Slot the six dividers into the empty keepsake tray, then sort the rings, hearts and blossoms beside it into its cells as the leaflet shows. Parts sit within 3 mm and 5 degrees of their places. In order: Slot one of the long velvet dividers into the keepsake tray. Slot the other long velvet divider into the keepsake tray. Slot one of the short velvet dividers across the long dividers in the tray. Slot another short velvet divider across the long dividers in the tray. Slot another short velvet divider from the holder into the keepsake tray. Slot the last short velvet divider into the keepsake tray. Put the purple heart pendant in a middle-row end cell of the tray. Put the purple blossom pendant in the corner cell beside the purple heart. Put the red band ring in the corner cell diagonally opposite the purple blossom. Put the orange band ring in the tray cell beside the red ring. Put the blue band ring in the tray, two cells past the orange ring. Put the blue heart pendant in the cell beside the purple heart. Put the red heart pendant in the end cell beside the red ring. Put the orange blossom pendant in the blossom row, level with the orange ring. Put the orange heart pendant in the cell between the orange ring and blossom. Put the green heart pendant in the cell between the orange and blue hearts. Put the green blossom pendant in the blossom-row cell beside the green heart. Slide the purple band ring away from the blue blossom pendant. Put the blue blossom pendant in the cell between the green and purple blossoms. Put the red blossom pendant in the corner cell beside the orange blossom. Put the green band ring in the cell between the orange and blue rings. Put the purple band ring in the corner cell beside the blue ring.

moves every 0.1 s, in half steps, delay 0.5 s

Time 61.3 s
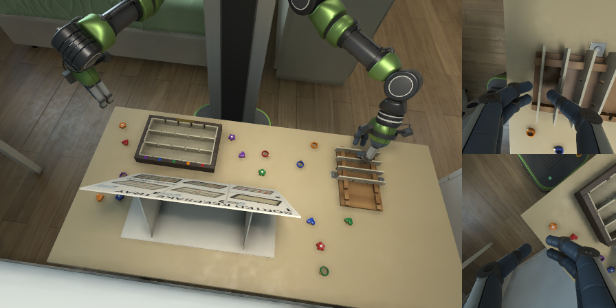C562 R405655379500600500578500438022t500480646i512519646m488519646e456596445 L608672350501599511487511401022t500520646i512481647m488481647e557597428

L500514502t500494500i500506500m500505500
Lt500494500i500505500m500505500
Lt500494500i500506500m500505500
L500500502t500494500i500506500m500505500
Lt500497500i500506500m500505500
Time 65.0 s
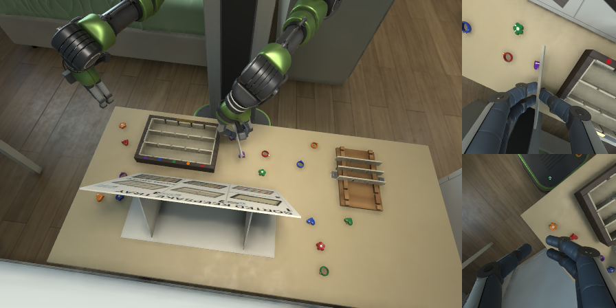C562 R405655379500600501578500438022t500480646i512519646m488519646e456596445 L505661354512599507402513484000t500507645i512492647m488492647e563597427

L490512502
hold
hold
hold
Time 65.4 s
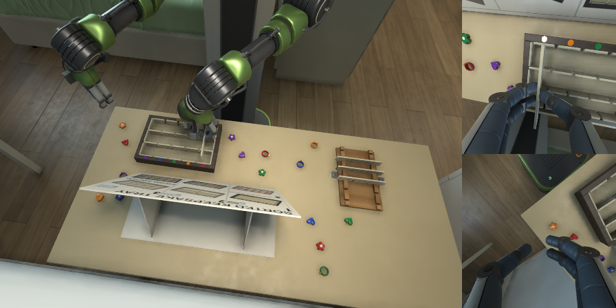C562 R405655379500600501578500438022t500480646i512519646m488519646e456596445 L485663354513599505401513509000t500507645i512492647m488492647e553596414

L500500500
hold
hold
hold
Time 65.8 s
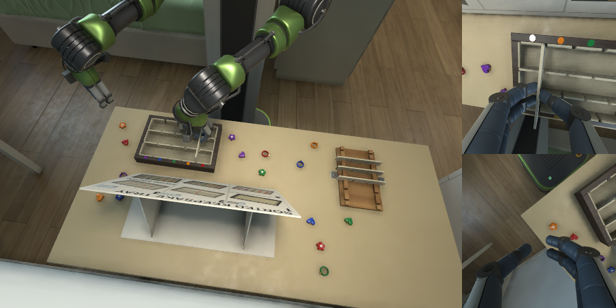C562 R405655379500600500578500438022t500480646i512519646m488519646e456596445 L481666355513599505402512514000t500507645i512492647m488492647e550595411

hold
L500500500
L498500499
L497502497t500482491i500518491m500517491
L500504498
L502508500
L502510501
L500510502
L500510502
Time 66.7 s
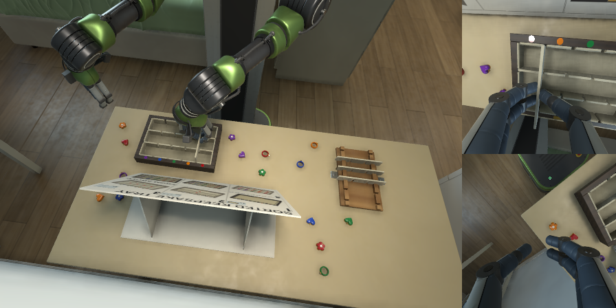C562 R405655379500600500578500438022t500480646i512519646m488519646e456596445 L481667354513599505402512514000t500507645i512492647m488492647e550595411

L500508500
L501504498
L502502500498498500500
L502504500494500501500
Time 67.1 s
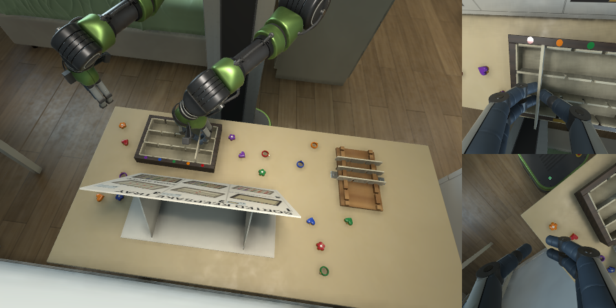C562 R405655379500600500578500438022t500480646i512519646m488519646e456596445 L481668354513599505402512514000t500507645i512492647m488492646e549595411

L500506502492500502500
L500508502492500502500
L500508502492500502500
L503512503
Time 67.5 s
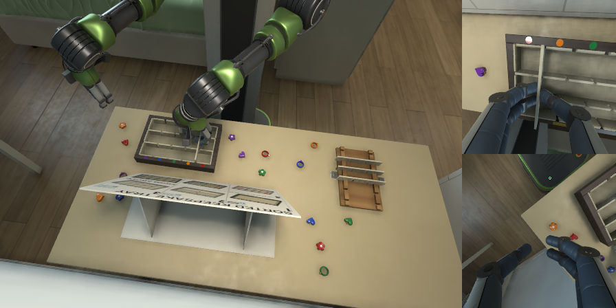C562 R405655379500600500578500438022t500480646i512519646m488519646e456596445 L481670354513599505402512514000t500507645i512492647m488492646e549595410

L501512504496500501500
L500512502
L500512502
L500512502
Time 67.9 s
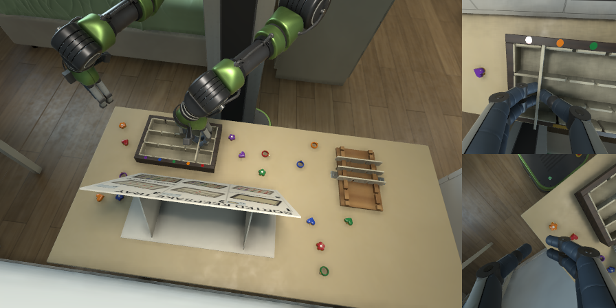C562 R405655379500600500578500438022t500480646i512519646m488519646e456596445 L481670354512599501402512513000t500507645i512492647m488492646e550595411

L500514502
L500512502
L500508502
hold
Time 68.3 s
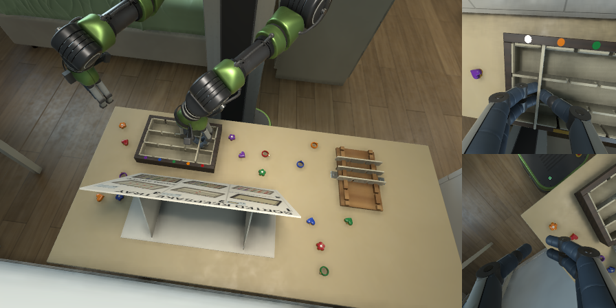C562 R405655379500600501578500438022t500480646i512519646m488519646e456596445 L481673354512599499402512513000t500507645i512492646m488492646e550596412

hold
L500498502
hold
hold
